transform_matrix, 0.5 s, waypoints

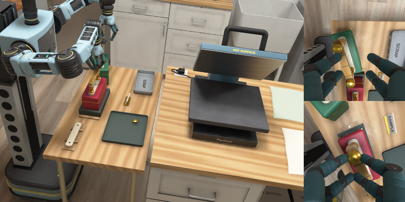R 351 8 211, 0 0 -100, 93 -38 0, 18, tips 19 -17 130, 19 17 131, -19 5 127, -19 -7 127. L 353 270 254, 0 0 -100, 100 0 0, 44, tips 19 30 131, 19 -30 131, -19 -30 131, -19 30 131. Base. Camera 736 -1334 1090, -4 79 -61, 99 12 9
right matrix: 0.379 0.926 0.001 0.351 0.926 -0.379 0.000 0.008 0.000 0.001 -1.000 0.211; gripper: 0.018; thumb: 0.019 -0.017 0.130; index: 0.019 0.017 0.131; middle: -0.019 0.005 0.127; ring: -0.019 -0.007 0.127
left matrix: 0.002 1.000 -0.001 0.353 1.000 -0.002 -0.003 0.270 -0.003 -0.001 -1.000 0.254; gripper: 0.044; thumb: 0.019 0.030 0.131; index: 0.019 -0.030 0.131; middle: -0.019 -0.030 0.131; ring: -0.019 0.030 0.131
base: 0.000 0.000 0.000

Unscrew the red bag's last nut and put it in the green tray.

right matrix: -0.742 0.670 -0.002 0.372 0.670 0.742 -0.004 0.013 -0.001 -0.004 -1.000 0.213; gripper: 0.003; thumb: 0.019 -0.003 0.125; index: 0.019 -0.007 0.120; middle: -0.019 -0.005 0.122; ring: -0.019 0.003 0.122
left matrix: 0.009 1.000 -0.001 0.353 1.000 -0.009 0.001 0.269 0.001 -0.001 -1.000 0.254; gripper: 0.043; ring: -0.019 0.031 0.131
base: 0.001 0.000 0.000
